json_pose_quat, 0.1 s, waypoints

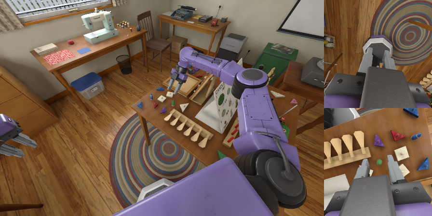R 584 -301 917, -14 41 -90, 94 34 1, 44. L 400 329 1051, 0 0 -100, 50 -87 0, 27. Base. Camera 107 -29 1425, 57 -24 -79, -39 -92 0
{"right": {"position": [0.584, -0.301, 0.917], "rotation": [0.181, -0.559, -0.799, -0.130], "gripper": 0.044}, "left": {"position": [0.400, 0.329, 1.051], "rotation": [0.000, -0.966, -0.258, 0.001], "gripper": 0.027}, "base": [0.000, 0.000, 0.000]}

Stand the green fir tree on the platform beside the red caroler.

{"right": {"position": [0.582, -0.305, 0.904], "rotation": [0.191, -0.404, -0.890, -0.090]}, "left": {"position": [0.401, 0.329, 1.051], "rotation": [0.001, -0.967, -0.255, -0.003]}}
